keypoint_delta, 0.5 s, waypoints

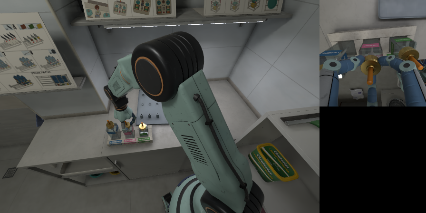R -187 591 367, -1 100 -5, 87 -2 -49, 32, tips 0 -27 145, 18 10 145, -22 11 145. Base. Camera 1561, 0 76 65, 100 0 0

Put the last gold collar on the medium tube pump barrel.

R499500500495501506506500494t500496500i503502500m497501500 B500500500
